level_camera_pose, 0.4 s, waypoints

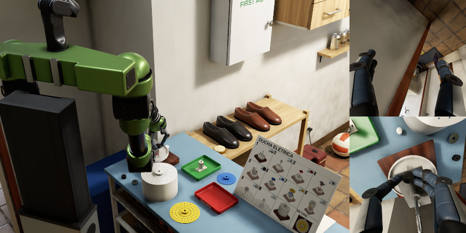R -104 1127 1722, -1 100 -1, -89 -1 -46, 24, tips 0 -21 144, 12 19 146, -12 20 146. L -855 1017 1924, -21 88 43, -37 33 -87, 126, tips 0 75 145, 12 -74 147, -12 -74 147. Base. Camera 2129, -1 49 87, 100 2 0
R474782681499600499411499454024t500500500i500500500m500500500 L286754731479588543463533413126t500500500i500500500m500500500 B500500500

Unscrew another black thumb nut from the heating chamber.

R474782681500600500401500512017t500504501i500497500m500497500
